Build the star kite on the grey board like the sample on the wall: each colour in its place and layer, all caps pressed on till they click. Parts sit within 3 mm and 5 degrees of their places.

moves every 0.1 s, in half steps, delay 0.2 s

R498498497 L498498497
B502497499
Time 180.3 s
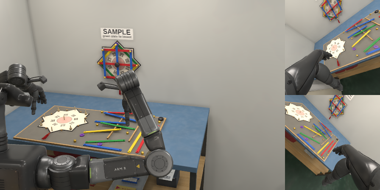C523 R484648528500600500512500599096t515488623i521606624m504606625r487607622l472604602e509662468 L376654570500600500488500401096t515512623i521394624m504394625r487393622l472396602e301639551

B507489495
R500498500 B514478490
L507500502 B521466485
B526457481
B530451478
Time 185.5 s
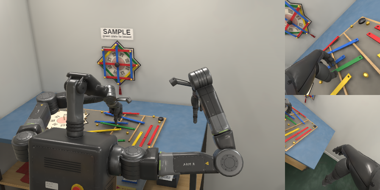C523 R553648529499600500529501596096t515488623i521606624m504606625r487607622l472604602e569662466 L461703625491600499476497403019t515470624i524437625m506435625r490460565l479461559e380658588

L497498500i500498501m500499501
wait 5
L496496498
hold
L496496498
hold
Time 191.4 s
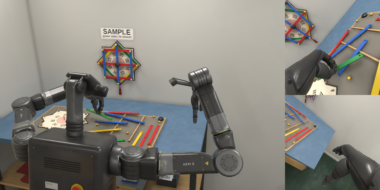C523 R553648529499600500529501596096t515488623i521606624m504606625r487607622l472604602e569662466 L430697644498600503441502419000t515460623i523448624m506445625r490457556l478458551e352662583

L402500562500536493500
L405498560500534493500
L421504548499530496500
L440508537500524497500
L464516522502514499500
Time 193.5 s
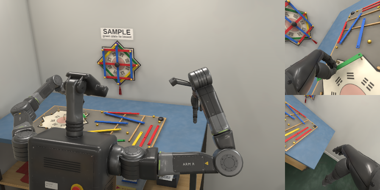C523 R553648529499600500529501596096t515488623i521606624m504606625r487607622l472604602e569662465 L400701665508600501414507449000t515460623i523449624m506445625r490457556l478458551e351668582

hold
L499498498501502494500
hold
L499500498500500497500
L500498497
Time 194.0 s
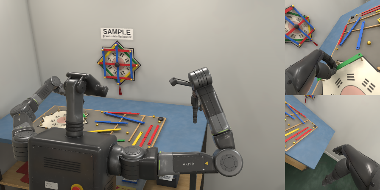C523 R553648529499600500529501596096t515488623i521606624m504606625r487607622l472604602e569662465 L400701665514599502414513451000t515460623i523449624m506445625r490457556l478458551e350670582

hold
hold
hold
L499500498498502501500
L500502497
L500506497
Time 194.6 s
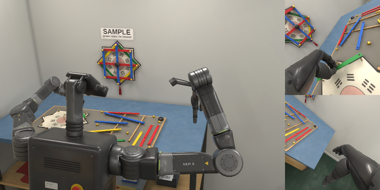C523 R553648529499600500529501596096t515488623i521606624m504606625r487607622l472604602e569662465 L400702665514599502414513451000t515460623i523449624m506445625r490457556l478458551e350670582

L500508497498500501500
L499510498
L500510500500500500500
L499510498
L499512498
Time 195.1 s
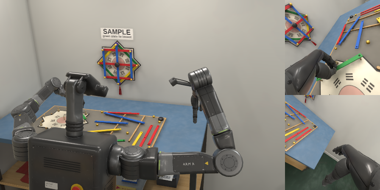C523 R553648529499600500529501596096t515488623i521606624m504606625r487607622l472604602e569662465 L400704665513599501413512452000t515460623i523449624m506445625r490457556l478458551e350671582

L499518498
L499522498
L499526498
L499530498
L499532498
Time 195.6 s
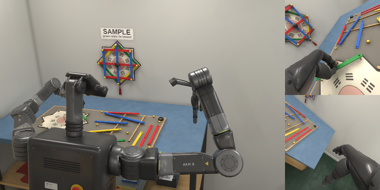C523 R553648529499600500529500596096t515488623i521606624m504606625r487607622l472604602e569662465 L400704665514599502414513452000t515459623i523449624m506444625r490457556l478458551e350671582

hold
hold
L500522500
L500510500
L500500500
L499490498e498484501
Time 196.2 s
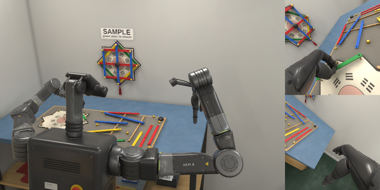C523 R553648529499600500529500596096t515488623i521606624m504606625r487607622l472604602e569662466 L400704665514599502414513451000t515459623i523449624m506444625r490457556l478458551e350671582

L499482498e500484500
L498476497
hold
L498496497
hold
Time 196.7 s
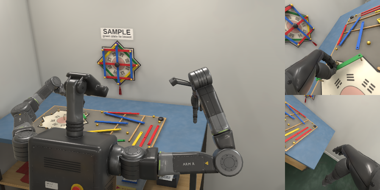C523 R553648529499600500529501596096t515488623i521606624m504606625r487607622l472604602e569662466 L401701665514599501413512452000t515460623i523449624m506444625r490457556l478458551e350669582

hold
hold
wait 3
L500500497
hold
hold
